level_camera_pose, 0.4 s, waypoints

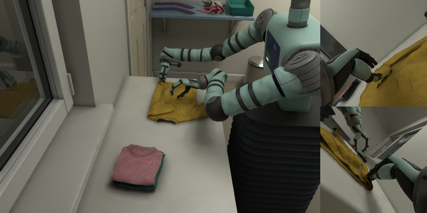R 22 713 1250, -19 70 -68, -8 -71 -70, 0, tips 11 40 104, 18 37 104, 2 40 106. L 78 683 1065, -62 78 -10, 76 63 14, 28, tips 12 -19 104, 18 -59 105, 3 -60 105. Base. Camera 1542, 1 58 82, 100 -1 0
R505678562481570432492429430000t500500500i500500500m500500500 L520671516438578490576563514028t500500500i500500500m500500500 B500500500

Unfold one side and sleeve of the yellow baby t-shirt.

Rt504517494i497491495m502493496 L517674514435575487573567515028i500501500
